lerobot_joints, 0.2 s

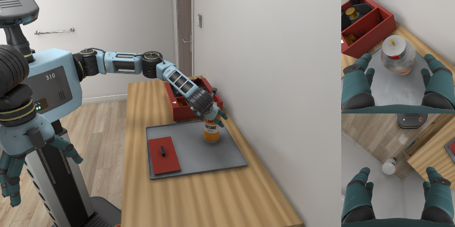R joints 128 33 -114 74 -60 98 126, 529 -210 351, 0 0 -100, 0 100 0, 112, tips 19 -66 131, 19 66 131, -19 66 131, -19 -66 131. L joints 87 39 -99 61 -123 106 21, 552 457 144, -18 68 -71, 98 9 -16, 108, tips 18 62 131, 19 -62 131, -19 -62 131, -19 62 131. Torso joints 747. Camera 955 -316 685, -54 67 -52, 80 60 -5
{"right_j1.pos": 128.2, "right_j2.pos": 33.3, "right_j3.pos": -113.8, "right_j4.pos": 73.6, "right_j5.pos": -59.9, "right_j6.pos": 98.0, "right_j7.pos": 125.8, "right_grip.pos": 100, "right_thumb_x.pos": 18.6, "right_thumb_y.pos": -65.8, "right_thumb_z.pos": 131.2, "right_index_x.pos": 18.6, "right_index_y.pos": 65.7, "right_index_z.pos": 131.2, "right_middle_x.pos": -18.6, "right_middle_y.pos": 65.7, "right_middle_z.pos": 131.2, "right_ring_x.pos": -18.6, "right_ring_y.pos": -65.7, "right_ring_z.pos": 131.2, "left_j1.pos": 86.8, "left_j2.pos": 39.4, "left_j3.pos": -99.0, "left_j4.pos": 60.8, "left_j5.pos": -123.3, "left_j6.pos": 105.7, "left_j7.pos": 21.0, "left_grip.pos": 97, "left_thumb_x.pos": 18.5, "left_thumb_y.pos": 62.0, "left_thumb_z.pos": 130.7, "left_index_x.pos": 18.6, "left_index_y.pos": -62.5, "left_index_z.pos": 131.1, "left_middle_x.pos": -18.6, "left_middle_y.pos": -62.3, "left_middle_z.pos": 131.3, "left_ring_x.pos": -18.6, "left_ring_y.pos": 61.8, "left_ring_z.pos": 131.3, "t1.pos": 746.5}

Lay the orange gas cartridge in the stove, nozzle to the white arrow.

{"right_j1.pos": 128.2, "right_j2.pos": 33.3, "right_j3.pos": -113.8, "right_j4.pos": 73.7, "right_j5.pos": -59.9, "right_j6.pos": 97.9, "right_j7.pos": 125.8, "right_grip.pos": 100, "right_thumb_x.pos": 18.6, "right_thumb_y.pos": -65.8, "right_thumb_z.pos": 131.2, "right_index_x.pos": 18.6, "right_index_y.pos": 65.7, "right_index_z.pos": 131.2, "right_middle_x.pos": -18.6, "right_middle_y.pos": 65.7, "right_middle_z.pos": 131.2, "right_ring_x.pos": -18.6, "right_ring_y.pos": -65.7, "right_ring_z.pos": 131.2, "left_j1.pos": 84.2, "left_j2.pos": 33.4, "left_j3.pos": -108.4, "left_j4.pos": 62.7, "left_j5.pos": -134.4, "left_j6.pos": 109.5, "left_j7.pos": 28.7, "left_grip.pos": 96, "left_thumb_x.pos": 18.5, "left_thumb_y.pos": 62.0, "left_thumb_z.pos": 130.8, "left_index_x.pos": 18.6, "left_index_y.pos": -62.4, "left_index_z.pos": 131.2, "left_middle_x.pos": -18.6, "left_middle_y.pos": -62.2, "left_middle_z.pos": 131.4, "left_ring_x.pos": -18.6, "left_ring_y.pos": 61.8, "left_ring_z.pos": 131.4, "t1.pos": 747.0}
